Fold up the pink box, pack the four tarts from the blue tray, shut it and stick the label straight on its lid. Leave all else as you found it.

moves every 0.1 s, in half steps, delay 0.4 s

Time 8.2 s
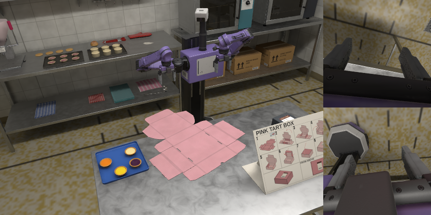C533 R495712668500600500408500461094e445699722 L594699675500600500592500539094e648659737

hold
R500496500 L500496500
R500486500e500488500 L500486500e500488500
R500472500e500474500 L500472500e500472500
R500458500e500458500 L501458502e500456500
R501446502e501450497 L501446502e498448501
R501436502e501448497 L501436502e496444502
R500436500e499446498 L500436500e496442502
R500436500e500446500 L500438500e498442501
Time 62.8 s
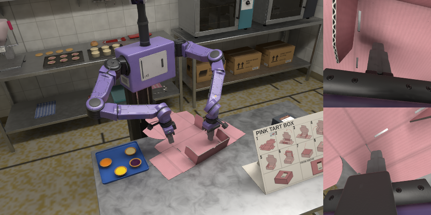C533 R496737530515599506532501405000e405669523 L554746542499600501418500443000e570651614

R469508499494424501500e482500504 L500512500
R469510499494424501500e485502505 L500514500
R469510499492424502500e478502506 L500516500
R469512499494424501500e481504507
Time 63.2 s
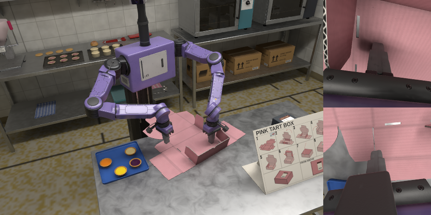C533 R489736530507599508574500433000e402668523 L554751541500600500418500443000e568655613

R470512497494424501500e481502507 L500518500
R470512497494424501500e477500507
R471512496494424501500e481502507
R472514498494424501500e479502508
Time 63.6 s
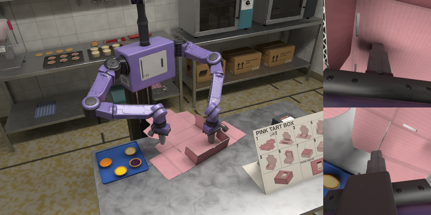C533 R484737530504600507594498467000e400668524 L554751541500600500418500443000e568655613

R474514497494424501500e481500507
R477518498494426501500e481502507
R479526497494430501500e484506508
R483540497496450500500e489514510
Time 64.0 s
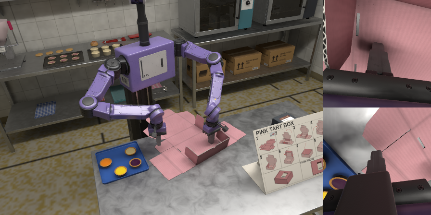C533 R479739530501600504599498512000e396668525 L554751541500600500418500443000e568655613

R487550495
R492548497
R496536497
R501524497
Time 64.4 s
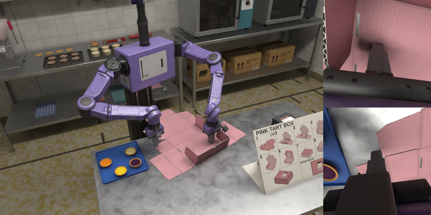C533 R474742530500600500585499553000e393669527 L554751541500600500418500443000e568655613

R501518497
R501516497
R503512496
R506508499
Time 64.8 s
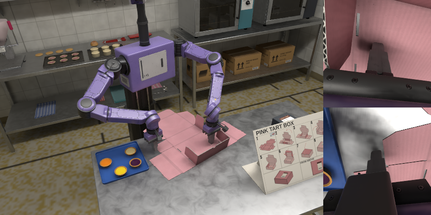C533 R473750530500600500581500558000e392671528 L554751541500600500418500443000e568655613

R508504503
R511504504
R513504505
R513502505
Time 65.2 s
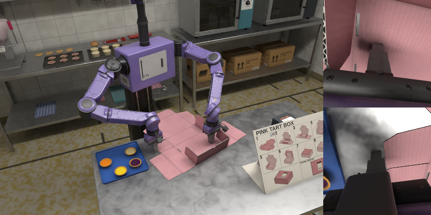C533 R472752530500600500581500558000e393672528 L554751541500600500418500443000e568655613

R513502505
R513502505
R516500506
R517498507505500496500
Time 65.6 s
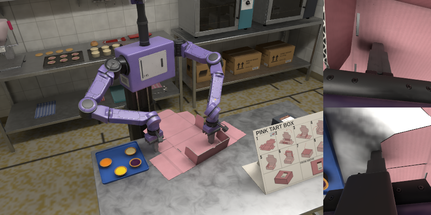C533 R474752531500600500581500558000e394672528 L554751541500600500418500443000e568655613

R516492506508500489500 L500518500
R514486502512500483500
R514480502514500478500
R514476502519500471500
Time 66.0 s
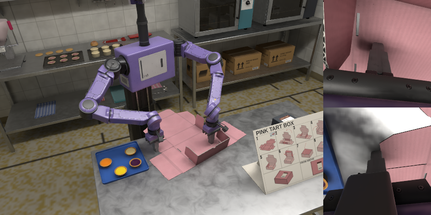C533 R474752531500600499581501558000e395673527 L554751541501600500418500443000e568655613

R515470504524500466500
R520466506527500463500e450484520
R525464510526500461500e457488521
R534464515523500465500
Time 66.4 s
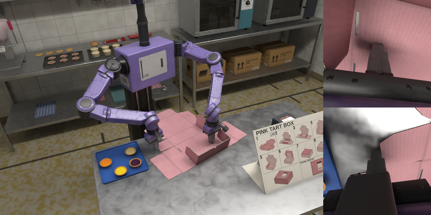C533 R475749532510599507581487558000e390670529 L555751541501600500418500443000e568655613

R541466520517500474500
R548470526504500494500
R555472532491500513500
R561474535482500526500
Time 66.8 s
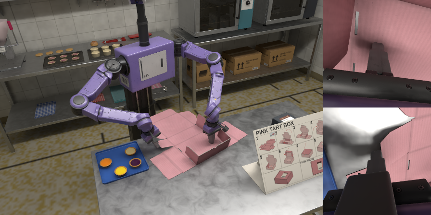C533 R477743533530593522576463554000e382667532 L555751541501600500418501443000e568655613

R565474538475500532500
R567486539474500534500e623522461
R560486533472500535500e631514469
R556490533475502532500e631508478
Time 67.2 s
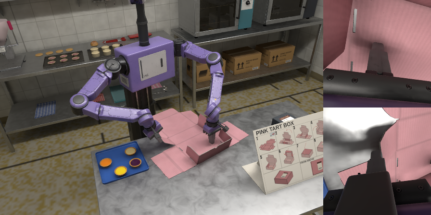C533 R483736538526594520577467555000e387668529 L555751541501600500418501443000e568655613

R557498535481502525500e625502487
R557518535487500515500e601512498
R550536531e575522509
R538552524e551530514
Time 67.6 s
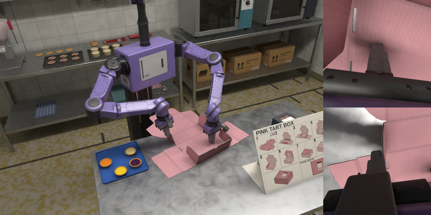C533 R494734545507600505581491558000e408671523 L555751541500600500418500443000e568655613

R526560518500500500500e534532515
R516564510e518534516
R508562503e507532514
R501546497
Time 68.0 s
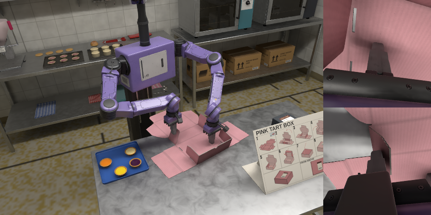C533 R501738550500600500581500558000e421672523 L555751541500600500418500443000e568655613

hold
hold
hold
hold
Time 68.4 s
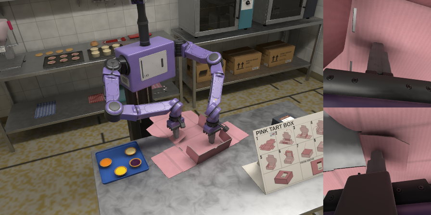C533 R504749552500600500581500558000e426679526 L555751541500600500418500443000e568655613

hold
hold
R503502496
R502504495
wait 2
R504476498500500500540
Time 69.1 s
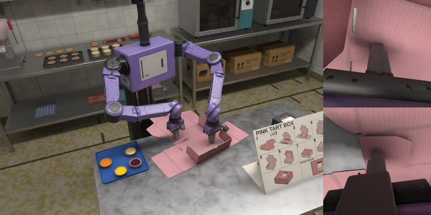C533 R504750552500600500581500558000e425679526 L555751541500600500418500443000e568655613

R505446502500500500540e506476490
R510408506500500500540e510458484
R506388508501500502526e508448480
R483388506e490442478
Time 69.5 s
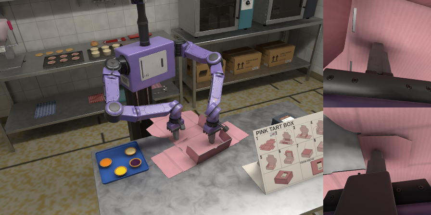C533 R504750552500600500581500558000e426679526 L555751541500600500418500443000e568655613

R455410504e464446480
R439474498e445482491
R440538495
R460576495
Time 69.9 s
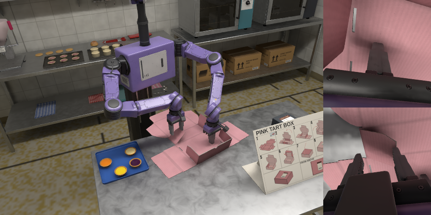C533 R505734553500600500581500558060e426673524 L555751541500600500418500443000e568655613

R480576496
R495550498500500500500
R499526498
hold
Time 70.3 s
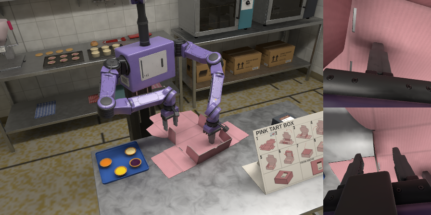C533 R496731553500600500581500558060e419668522 L555751541500600500418500443000e568655613

R500502496500500500460
R501502497500500500460
R501502497500500500460
R501502497500500500480
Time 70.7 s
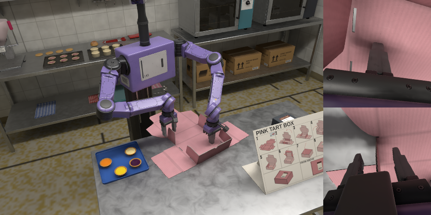C533 R494739553500600500581500558060e417672523 L555751541500600500418500443000e568655613

hold
hold
hold
hold
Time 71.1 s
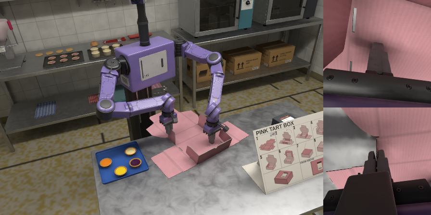C533 R494739553500600499581500558006e417672523 L555751541500600500418500443000e568655613

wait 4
R501500497500500500506 L498520501
L500522500
R503496492 L500522500504500503500
R507492486e500500500 L500522500506500504500
R515484475e504496498 L500522500507500506500
R523476465e507492497 L500522500507500506500
R530474457e511488495 L499522503509500505500
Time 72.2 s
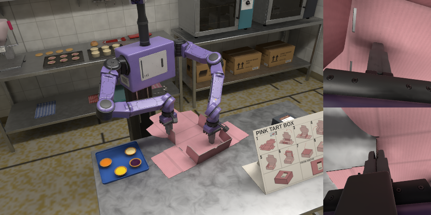C533 R494739553500600499581500558006e417672523 L555751541500600500418500443000e568655613

R533472453499500498500e512488497 L500522504509500505500
R534476451499500498506 L501522506510500506500
R536482450 L501522506510502506500
R538490449 L501524506512502506500
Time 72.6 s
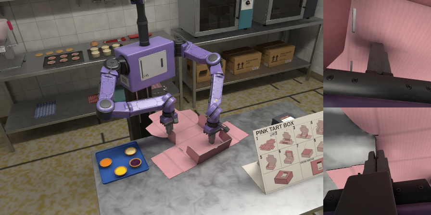C533 R496737550499600500581501558006e418672523 L555751541498600502418500442000e567656612

R538496449 L499524507512502506500
R538502449
R537508452e517510503
R537514452
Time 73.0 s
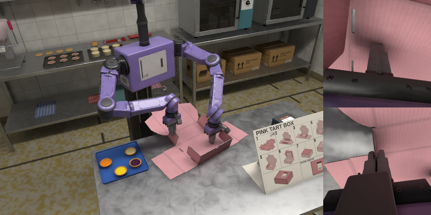C533 R500733542498600500581501558007e421670522 L555750540496600506418500442000e566657611

R534520455 L500522509
R532530456
R529538459
R524540466
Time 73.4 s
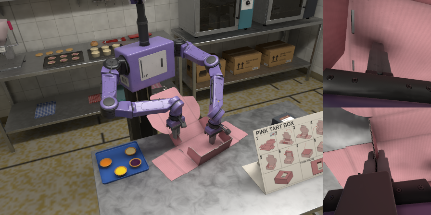C533 R504734535498600501581501559007e423670522 L555751540495600508418501442000e565658610

R517540476
R512538483
R508536489
hold
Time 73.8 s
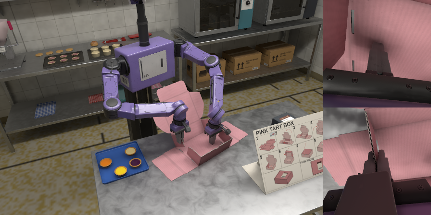C533 R509736528499600500581500559007e427671523 L555751540495600508418500442000e565658610

hold
hold
L500522509505500502500
hold
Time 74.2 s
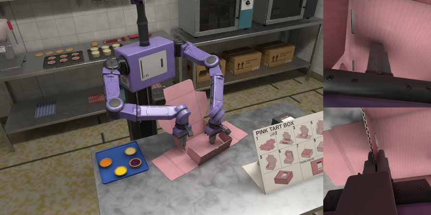C533 R512740524500600500581500558007e430673524 L555751540495600508418500442000e565658610

hold
R501526502e499518507
R504532498
R505538496
R505540496
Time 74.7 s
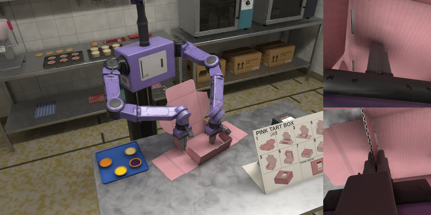C533 R512740523500600499581500558006e430673524 L555751540494599508418500442000e565658610

R505540496
R506538495
hold
hold
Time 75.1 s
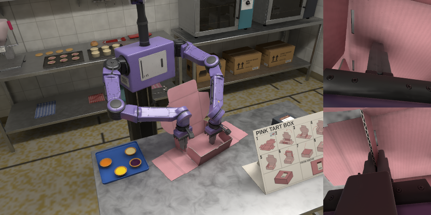C533 R513742522500600500581500558007e431674525 L555751540494599508418500442000e565658610

hold
hold
hold
hold
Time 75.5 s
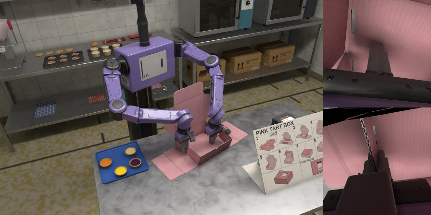C533 R514745521500600500581500558007e432675526 L555751540494599509418500442000e565658610

R499520503500500500490 L501496506
R498522501 L501466506503500501500
R498524496 L502426504500500500500
R498526496 L503390501497500499500
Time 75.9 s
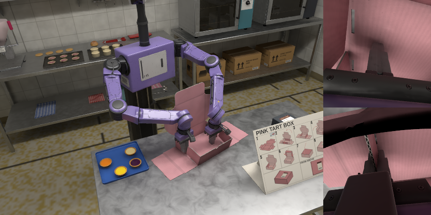C533 R514746521500600500581500558006e432676526 L555751540494599509418500442000e565658610

L503376501497500499500e529422528
L512378501497500499500e528430531
L543404511497500499500
L576436524496502497500
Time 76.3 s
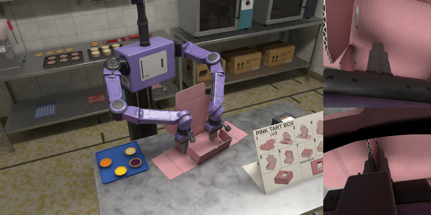C533 R514746521500600501581500558006e432676526 L555743541494599509418500443000e567654611

L604472537
L618496544498502496500
L622514546499500498500e540512561
L619524550496500497500e540522561
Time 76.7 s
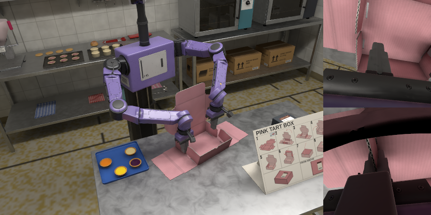C533 R514746521500600501581500558006e433676526 L558724543496600506418500443000e572642616

L613540555
L605552558496500497500
L600560561496500497500
L596564563
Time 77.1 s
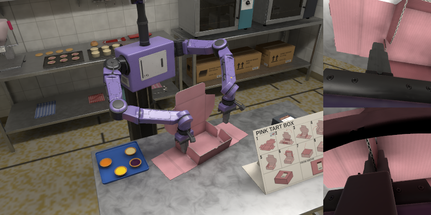C533 R514746521500600501581500558006e432676526 L580723552497600504418500443000e581641629

L587574558496502497500
L575586551
L551586533
L527574516e498542501
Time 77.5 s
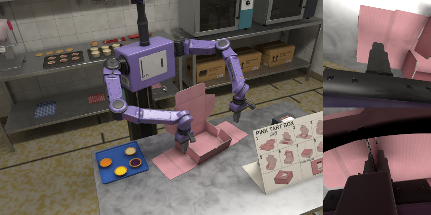C533 R514746521500600501581500558006e432676526 L595730562499600502418500443000e585644637

L510550502
hold
L503510496
hold
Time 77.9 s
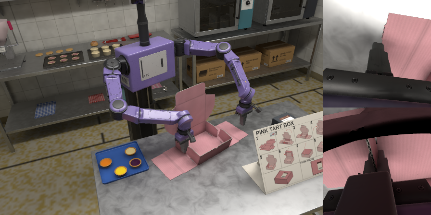C533 R514746521500600500581500558006e432676526 L607744571499600500417500444000e587650642

hold
hold
hold
L504506494
hold
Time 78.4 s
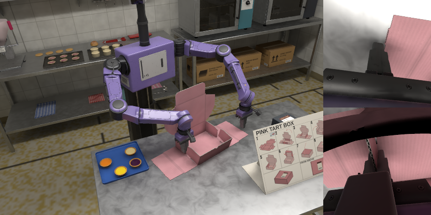C533 R514746521500600500581500558006e432676526 L607748571500600500417500444000e586654642

hold
L502504495
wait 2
L503510496
L502518499
L502522499
L502520499
L503516496
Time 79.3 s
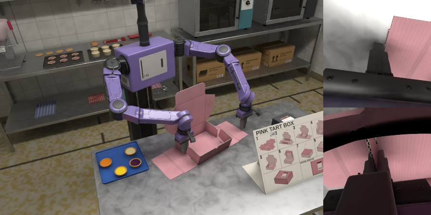C533 R514746521500600500581500558006e432676526 L607748571500600500417500444000e586655641

L502514495
L499510494
L496506491
L493506490
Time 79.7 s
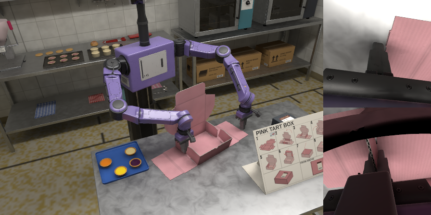C533 R514746521500600500581500558006e432676526 L607751571500600500417500444000e586656641

L490506487
L490504487
L490504487
L490504487
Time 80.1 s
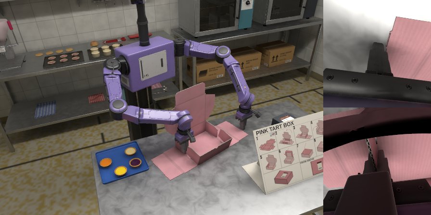C533 R514746521500600500581500558006e433676526 L607752571500600500417500444000e586656640

L487502486
L487500486496502506500
L487496486492502511500
L487490486488502517500
